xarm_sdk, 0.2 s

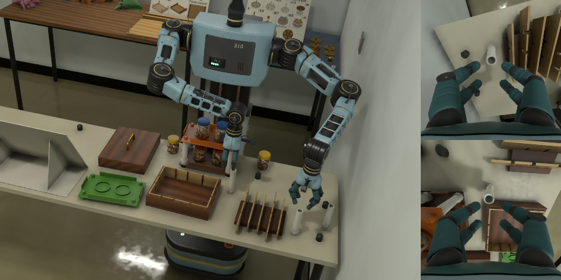R 367 89 152, 0 0 -100, 100 3 0, 34, tips 19 -25 131, 19 25 131, -19 24 131, -19 -25 131. L 502 382 151, 0 0 -100, -23 -97 0, 34, tips 18 25 131, 19 -25 132, -19 -25 131, -19 25 131. Base. Camera 1829 232 1247, -82 -13 -56, -21 97 9
right.set_servo_cartesian([366.9, 89.3, 151.8, 179.9, 0.1, 91.6])
right.set_gripper_position(255)
right.move_thumb(18.6, -24.6, 130.7)
right.move_index(18.6, 25.1, 130.9)
right.move_middle(-18.6, 24.4, 130.8)
right.move_ring(-18.6, -25.0, 130.8)
left.set_servo_cartesian([502.5, 382.1, 151.5, 180.0, 0.2, -13.4])
left.set_gripper_position(257)
left.move_thumb(18.5, 24.8, 130.9)
left.move_index(18.6, -25.2, 131.6)
left.move_middle(-18.6, -24.6, 130.6)
left.move_ring(-18.6, 24.6, 130.6)
base.move(0.0, 0.0, 0.0)

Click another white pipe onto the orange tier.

right.set_servo_cartesian([366.2, 89.1, 149.1, 179.8, 0.0, 91.6])
right.set_gripper_position(259)
right.move_thumb(18.6, -24.8, 130.7)
right.move_index(18.6, 25.4, 130.9)
right.move_middle(-18.6, 24.7, 130.8)
right.move_ring(-18.6, -25.4, 130.9)
left.set_servo_cartesian([501.7, 382.0, 148.9, 180.1, 0.2, -13.3])
left.set_gripper_position(261)
left.move_index(18.6, -25.3, 131.5)
left.move_middle(-18.6, -24.2, 130.8)
left.move_ring(-18.6, 24.2, 130.8)
base.move(-0.1, 0.0, 0.0)
